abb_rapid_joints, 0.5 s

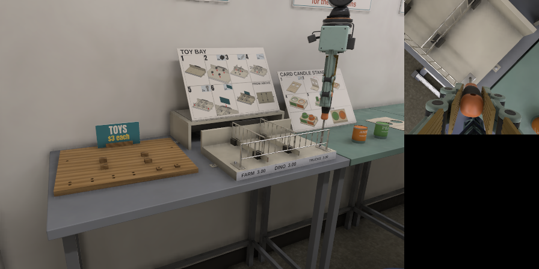R joints 47 11 136 0 32 7, 345 -341 213, 0 -1 -100, -81 -58 0, 31. Torso joints 126. Base. Camera 1182 393 411, -41 -86 -31, -90 43 0
MoveAbsJ [47.3,11.2,136.2,-0.1,32.1,7.2], vmax, fine, tool0;
g_MoveTo 30.8;
Set_torso [126.5];
Set_base [0.0,0.0,0.0];

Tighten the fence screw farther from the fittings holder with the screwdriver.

MoveAbsJ [47.5,11.3,136.5,0.5,32.2,54.0], vmax, fine, tool0;
g_MoveTo 21.9;
Set_base [-0.2,0.0,0.0];
